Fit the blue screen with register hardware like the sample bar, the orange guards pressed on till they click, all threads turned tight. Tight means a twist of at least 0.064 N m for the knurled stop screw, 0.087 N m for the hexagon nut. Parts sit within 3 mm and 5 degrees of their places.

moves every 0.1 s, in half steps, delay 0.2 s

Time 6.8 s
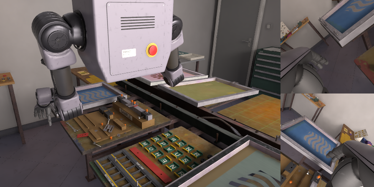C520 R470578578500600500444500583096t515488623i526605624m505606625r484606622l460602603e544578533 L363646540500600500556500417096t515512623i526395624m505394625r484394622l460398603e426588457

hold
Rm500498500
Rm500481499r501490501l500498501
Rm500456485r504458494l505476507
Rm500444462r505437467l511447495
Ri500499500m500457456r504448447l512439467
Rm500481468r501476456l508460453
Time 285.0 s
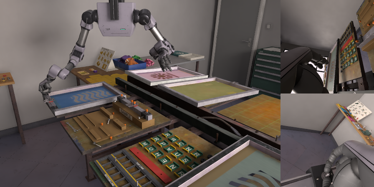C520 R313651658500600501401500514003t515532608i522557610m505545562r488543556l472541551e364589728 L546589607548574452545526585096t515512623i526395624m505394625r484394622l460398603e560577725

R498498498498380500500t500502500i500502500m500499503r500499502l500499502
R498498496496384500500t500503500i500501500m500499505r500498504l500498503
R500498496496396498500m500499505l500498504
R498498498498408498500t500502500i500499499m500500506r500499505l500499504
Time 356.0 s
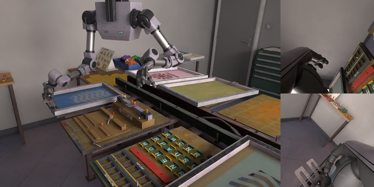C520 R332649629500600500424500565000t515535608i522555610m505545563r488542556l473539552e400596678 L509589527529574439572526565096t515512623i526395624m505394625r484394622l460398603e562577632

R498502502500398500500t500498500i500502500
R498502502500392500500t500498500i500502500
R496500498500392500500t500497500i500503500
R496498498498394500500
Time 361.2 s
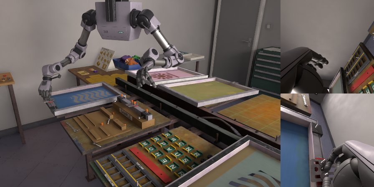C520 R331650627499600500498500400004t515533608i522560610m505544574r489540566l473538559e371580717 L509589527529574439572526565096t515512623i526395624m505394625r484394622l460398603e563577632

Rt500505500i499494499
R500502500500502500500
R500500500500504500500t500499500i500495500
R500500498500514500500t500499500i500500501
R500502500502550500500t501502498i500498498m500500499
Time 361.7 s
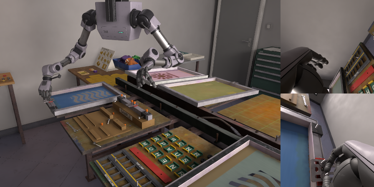C520 R330650627500600500497500400000t515535609i522556609m505544574r489540566l473538559e371580718 L509589527529574439572526565096t515512623i526395624m505394625r484394622l460398603e562577632

R500504504502588500500t501504498i500497498m500500497r500501498l500500498
R504502504500612500500t501505498i500496498r500500497
R504502504500622500500m500500497l500500497
R504502504500628502500t501505498i500494497m500500497r500500497
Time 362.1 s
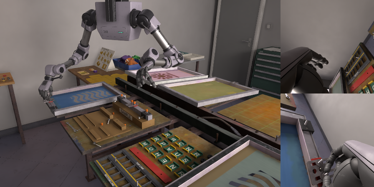C520 R330650628500600501465501406000t515535608i522555609m505544573r489540565l473538559e379584717 L509589527529574439572526565096t515512623i526395624m505394625r484394622l460398603e562577632

R504502504502628502500t501506498m500500497r500500497l500500498
R504502504502628502500t501507497i499493496m500500497l500500498
R506502503502628502500m500500497r500500497l500500498
R506502503502626500500
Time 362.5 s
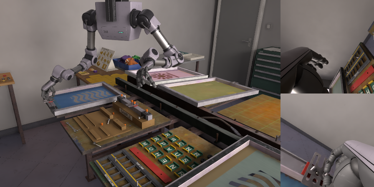C520 R331650629501600500406501466000t515535608i522555610m505544569r489540561l473538556e398593705 L509589527529574439572526565096t515512623i526395624m505394625r484394622l460398603e562577632

R506502503502624500500t501508496i499492495m500500497r500501497l500501498
R504502500502586500500
R502500500502540500500
R502500502t502508497m500501498r500501499l500501498
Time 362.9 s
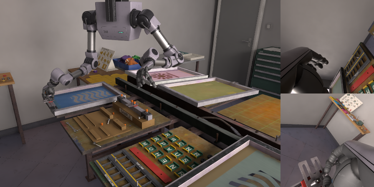C520 R331650629501600499414501552000t515535608i522555609m505544566r488541558l473538554e401596683 L509589527529574439572526565096t515512623i526395624m505394625r484394622l460398603e562577632

hold
R500502502502500500500t502507497i499493496r500501499
R500502500502498500500t501503499i500497499m500500501l500500501
R498502498500492500500t499500500i500501500m500499501r500499501
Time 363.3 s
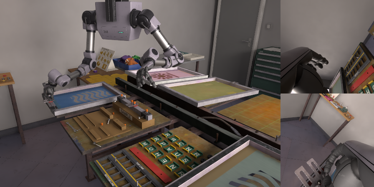C520 R332650629501600499425501566000t515536608i522555609m505545563r488542557l472539551e400596678 L509589527529574439572526565096t515512623i526395624m505394625r484394622l460398603e562577632

R498502498500462500500t500499500r500499501l500499501
R496502498500424500500t500498500
R498502502500400500500i500502500
R496500502500394500500t500497500i500503500
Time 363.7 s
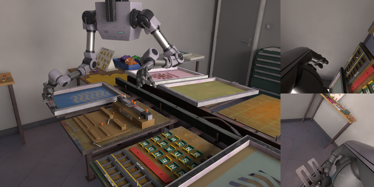C520 R331650628501600500418501558000t514535608i522556609m505544564r488541557l472539552e401596680 L509589527529574439572526565096t515512623i526395624m505394625r484394622l460398603e562577632

R496498498498396500500
R496498496498394500500t500499500m500500501l500500501
R498498498498394500500t500501500i500501500m500500505r500499504l500499504
R498498498498394500500t501501500i500501500m500500506r500499506l500499505
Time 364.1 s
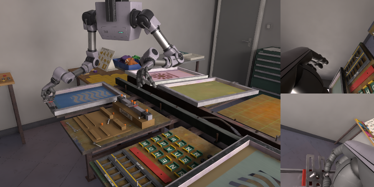C520 R331650628501600502401501490004t515532608i522558609m505544564r488541557l473539552e401595698 L509589527529574439572526565096t515512623i526395624m505394625r484394622l460398603e563577632

R498498496498394500500m500500506l500499505
R498498496496392500500m500500505r500500505
R498498496496392500500m500500504l500500502
R498496496498396498500r500500503
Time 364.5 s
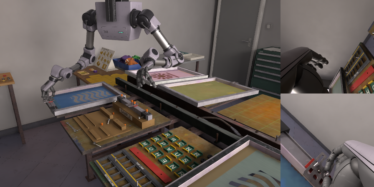C520 R331650628500600502433502425003t515533608i522560609m505544570r489540562l473537557e390589713 L509589527529574439572526565096t515512623i526395624m505394625r484394622l460398603e563577632

R501496494498426498500l500500501
R500496496498468498500
hold
hold
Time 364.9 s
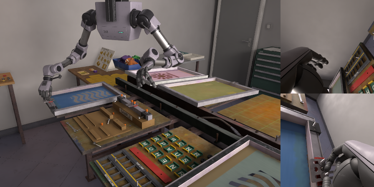C520 R330650627499600501495501400004t515533608i522560609m505544574r489540566l473537559e372581717 L509589527529574439572526565096t515512623i526395624m505394625r484394622l460398603e563577632

R498498500500502500500i500499500
R500500500500506500500t500504500i500496500
R502500500500508500500i500495500
R502500500500516500500t500504500i500495500
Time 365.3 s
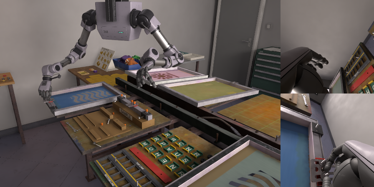C520 R330650627499600501498501400003t515533608i522560609m505544574r489540566l473537559e371580717 L509589527529574439572526565096t515512623i526395624m505394625r484394622l460398603e562577632

R500500502500550500500t500499500i499495500
R500502504500588500500t501499500i500499500
R502504504500612500500t501503499i500497498m500500499r500500499l500500499
R501504506500620500500t501506498i500496497m500500497r500500497l500500498
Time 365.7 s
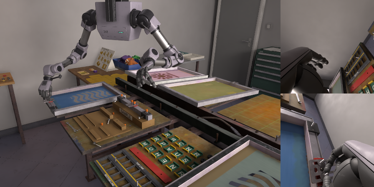C520 R330649627500600501481501402000t515535608i522555610m505544574r489540566l473537559e375582718 L509589527529574439572526565096t515512623i526395624m505394625r484394622l460398603e562577632

R501502506502626502500i500494496l500500497
R504502504502626502500t501507497m500500497r500500497
R506504505502628502500t502507497i500493496m500500497r500500497l500500498
R506504505502628500500t502507497m500500497l500500498
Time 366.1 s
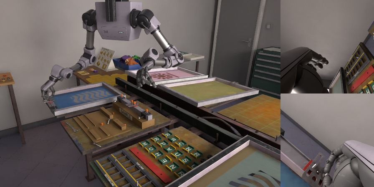C520 R330649628501600500415501447000t515535608i522555610m505544571r489540564l473537557e395591709 L509589527529574439572526565096t515512623i526395624m505394625r484394622l460398603e562577632

R506504503502628500500t502508496i499492496m500500497r500500497l500500498
R506504503502622500500
R506502501504588500500m500500497r500501497l500501498
R504502500504538500500
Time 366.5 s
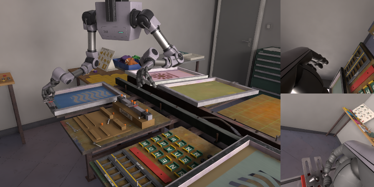C520 R331649629501600499405501532000t514535608i522554609m505544568r489540561l473537555e402596688 L509589527529574439572526565096t515512623i526395624m505394625r484394622l460398603e562577632

hold
Rt503509496m500501498r500501498l500501498
Rt502507497i499493497
R500502500500498498500t501503499i500497499m500500499r500500499l500500499
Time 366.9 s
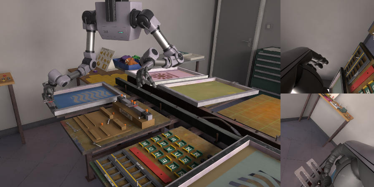C520 R332649629500600500425500566000t514535608i522554609m505544565r488541558l473538553e400596678 L509589527529574439572526565096t515512623i526395624m505394625r484394622l460398603e562577632

R498504498500492498500t500499500i500501500m500499501r500499501l500499501
R498504498500456500500
R496504498500414500500t500499500
R498502502500388500500t500498500i500502500
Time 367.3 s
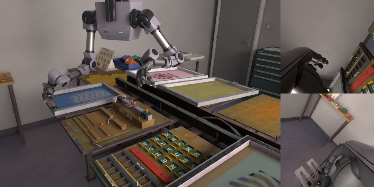C520 R331649629501600500424501564000t514535608i522554609m505544564r488541557l473538552e400595678 L509589527529574439572526565096t515512623i526395624m505394625r484394622l460398603e562577632

R496500502498384500500t500497500i500503500
R496500500498380500500t500497500
R496498498498378502500t500499500i500502500m500500501r500500501l500500501
R498498496498378502500t501501500i500502500m500500505r500499505l500500504
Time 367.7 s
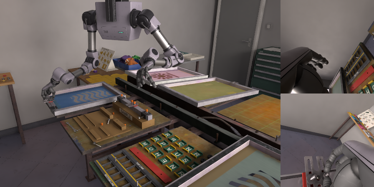C520 R331650629501600501400501502002t514533608i522557609m505544565r488541557l473538553e402595695 L509589527529574439572526565096t515512623i526395624m505394625r484394622l460398603e563577632

R498496496498382500500m500500506r500499506l500499505
R498496496498384500500m500500506r500499506l500500505
R498496496498386500500m500500505r500500504l500500503
R500496496496416500500
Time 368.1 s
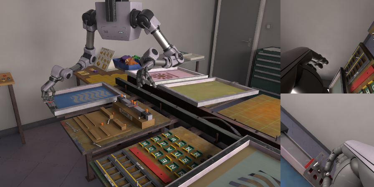C520 R331650628500600502432502427004t515532608i522559609m505543569r489540562l473538556e390589713 L509589527529574439572526565096t515512623i526395624m505394625r484394622l460398603e563577632

R500496496496460498500l500500501
Rr500500501
hold
hold
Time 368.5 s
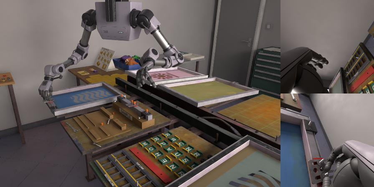C520 R330650627499600501483500401004t515533608i522560609m505543574r489540565l473538559e375582718 L509589527529574439572526565096t515512623i526395624m505394625r484394622l460398603e563577632

R498500500500502500500t501504500i500496500
R500500500500504500500t500505500
R500500500500506500500i499495500
R500500500500510500500t500499500i499495500
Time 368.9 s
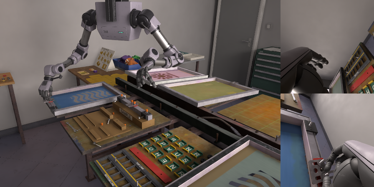C520 R330650627500600500482500402001t515534608i522558609m505543574r489540566l473538559e375582718 L509589527529574439572526565096t515512623i526395624m505394625r484394622l460398603e562577632

R500502500500538500500t501499500i500499500
R500502502502580500500t501503498i500498498r500500499
R504504504502608500500t501505498i500498498m500500497r500500497l500500498
R504502504500618500500t501505498i500497498
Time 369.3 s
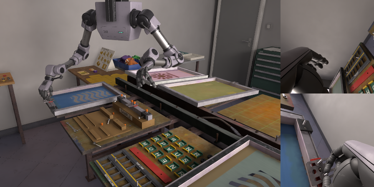C520 R330650627500600501465501407000t515534608i522555610m505543574r489540566l473538559e378583718 L509589527529574439572526565096t515512623i526395624m505394625r484394622l460398603e562577632

R504502504500620502500t501505498i500495498m500500497r500500497l500500497
R504502504502618502500t501506498m500500497r500500497
R504502502502618502500t501507498i500494497m500500497l500500498
R504502502502618500500t501507497i499493496m500500497r500500497l500500498
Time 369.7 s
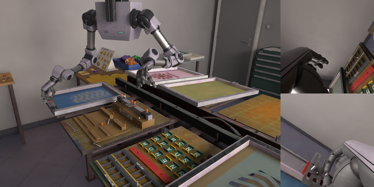C520 R331650628501600500407501462000t515535608i522556609m505543571r489540563l473538557e396592708 L509589527529574439572526565096t515512623i526395624m505394625r484394622l460398603e562577632

R506502503502618500500t502508497m500500497l500500498
R506502503502614500500t502509496i500492495m500500497r500501497l500500498
R504502502502586500500
R502502502502542500500m500501497r500501498l500501498
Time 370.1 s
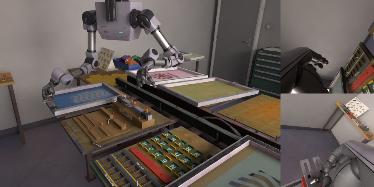C520 R331650629501600499409501542000t515535608i522555609m505543567r489540559l473538554e402596688 L509589527529574439572526565096t515512623i526395624m505394625r484394622l460398603e562577633

hold
Rr500501499
Rt501508497i499493496r500501499l500501499
R500502500502498500500t501504498i500497498
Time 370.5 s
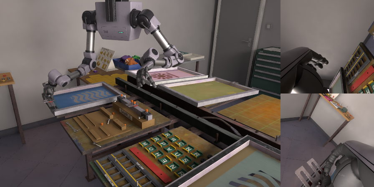C520 R332650629500600500425501566000t515535608i522555609m505544563r488541557l473539552e400596678 L509589527529574439572526565096t515512623i526395624m505394625r484394622l460398603e562577632

R498502500500494500500t500499500i500501500r500499501l500500501
R498502500500466500500r500499501l500499501
R496502500500428500500i500501500
R498502500500402500500t500499500i500502500
R496500500500394500500t500497500i500503500
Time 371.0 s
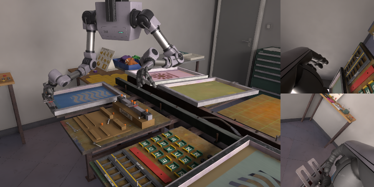C520 R331650629501600500419501559001t515534608i522556609m505544563r488541557l473539553e400596680 L509589527529574439572526565096t515512623i526395624m505394625r484394622l460398603e562577632

R496498498498392500500i500502500
R496498498498394500500
R498498498498392500500t501500500i500501500m500499504r500499502l500500502
R498498496498394500500t500501500m500500506r500499505l500499504
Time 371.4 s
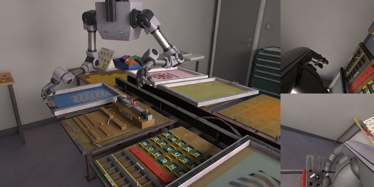C520 R331650628501600501400501492004t515532608i522559609m505544563r488541557l473538553e402595697 L509589527529574439572526565096t515512623i526395624m505394625r484394622l460398603e563577632

R498498496498394500500m500500506r500499506l500499505
R498498496498392500500t500501500m500500506r500500506l500500504
R498498496498392500500m500499505l500500503
R500496496498396498500
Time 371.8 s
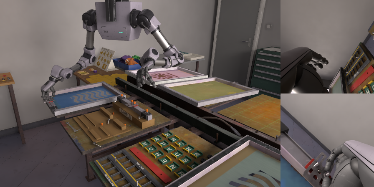C520 R331650628500600502432501427004t515532608i522559609m505544569r489540562l473537556e390589713 L509589527529574439572526565096t515512623i526395624m505394625r484394622l460398603e563577632

R500496496496424498500m500500502r500500501
hold
R502500498498490498500
hold
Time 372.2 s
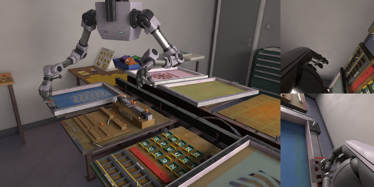C520 R330650627498600501494501400003t515533608i522559609m505543574r489540565l473537559e373581717 L509589527529574439572526565096t515512623i526395624m505394625r484394622l460398603e563577632

hold
R498498500500502500500
R500500500500504500500t500504500i499496500
R500500500500506500500t500505500
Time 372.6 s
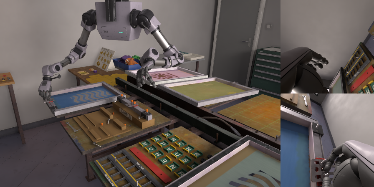C520 R330650627499600500499500400004t515533608i522559609m505543574r489540566l473537559e371580717 L509589527529574439572526565096t515512623i526395624m505394625r484394622l460398603e562577632

R500500500500514500500i499495500
R500500502502548500500t500499500i499495500
R500502502502588498500t500499500i500499500
R504504504500614500500t501503498i500498498
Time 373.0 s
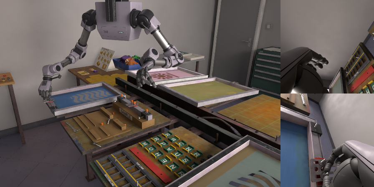C520 R330650627499600500493500400000t515535609i522556610m505543574r489540566l473537559e372580718 L509589527529574439572526565096t515512623i526395624m505394625r484394622l460398603e562577632

R503504506500624502500t502508497i500496497m500500497r500500497l500500498
R504502504500628502500t502505498i500497498
R504502504502626502500m500500497r500500497l500500497
R504504504502628500500m500500497r500501498
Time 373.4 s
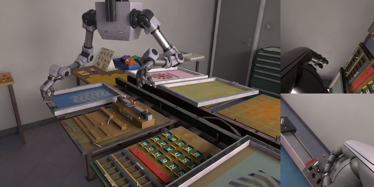C520 R330650628501600501429501429000t515535608i522555609m505544573r489540565l473537559e390589713 L509589527529574439572526565096t515512623i526395624m505394625r484394622l460398603e562577632

R504504502502628500500t501504498i500496498m500500497r500501498l500501498
R504504502502626500500t501505498i500495498m500500497r500501498l500501498
R506502501502624500500t501506498i500495497m500500497r500500497
R504502500504586500500t502507498i500494497m500500497r500501497l500501498
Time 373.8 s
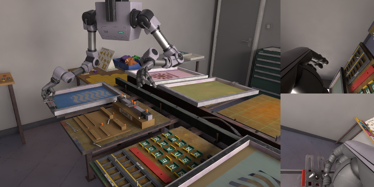C520 R331650629502600500401502511000t515535608i522555609m505544569r489541562l473538556e402595694 L509589527529574439572526565096t515512623i526395624m505394625r484394622l460398603e562577632

R502502500504540500500t502508497i500493496l500501498
Rm500501498r500501498l500501498
hold
Rt501507497i499493496m500501498r500501498l500501499
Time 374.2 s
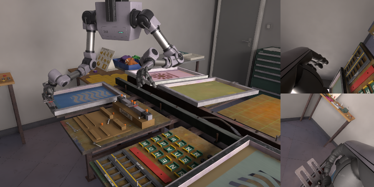C520 R332650629501600500424501566000t515535608i522555609m505544566r488542558l473539553e400596678 L509589527529574439572526565096t515512623i526395624m505394625r484394622l460398603e562577632

R500502500500498500500t501503499i500497499m500499500r500501500
R498502500500492500500t500499500i500501500m500499501r500500501l500500501
R496504498500456500500l500499501
R496504498500414500500t500499500r500499501
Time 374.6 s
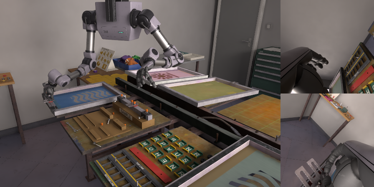C520 R332650629500600499424501565000t515535608i522555609m505544564r488543557l472540552e400596678 L509589527529574439572526565096t515512623i526395624m505394625r484394622l460398603e562577632

R498502502502386500500t500498500i500502500
R496500504500380500500t500498500i500503500
R496500500500380500500t500498500
R498500498498380500500
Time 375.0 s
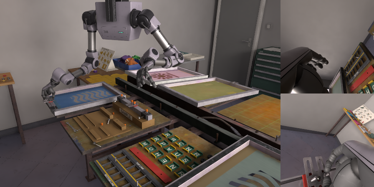C520 R331650628501600501401501510002t515533608i522556609m505544565r488542558l472539553e402596690 L509589527529574439572526565096t515512623i526395624m505394625r484394622l460398603e563577632

R498498496498378500500i500501500m500500503r500499503l500499502
R498498498498378500500t500501500i500501500m500500506r500499505l500499504
R498498496498378500500m500500506r500499505l500499505
R500498496498382500500m500500505r500499505l500499504
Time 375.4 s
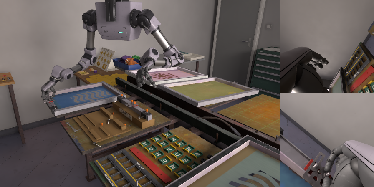C520 R330650628500600502426501432004t515532608i522559609m505544567r488541560l473539554e394591710 L509589527529574439572526565096t515512623i526395624m505394625r484394622l460398603e563577632

R498496496496414500500m500500503
R500496498498458498500m500500502
R502500500r500500501l500500501
Rm500500501
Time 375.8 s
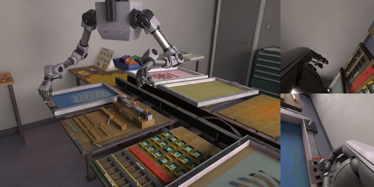C520 R330650627499600501486500401003t515533608i522559609m505543573r489540565l473537559e375582718 L509589527529574439572526565096t515512623i526395624m505394625r484394622l460398603e563577632

hold
hold
Rt501502500i500498500
R500500500500502500500t501505500i500496500
R500500500500506500500i499496500
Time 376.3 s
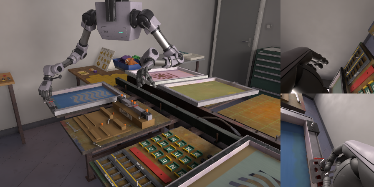C520 R330650627500600501487501401003t515533608i522559609m505543574r489540566l473538559e374581718 L509589527529574439572526565096t515512623i526395624m505394625r484394622l460398603e562577632

R500500500500514500500t500499500i500495500
R500502500500550500500t500498500i500498500
R500502502500588500500t500502499i500498499
R504504504500612500500t501505498i500498498m500500497r500500498l500500498
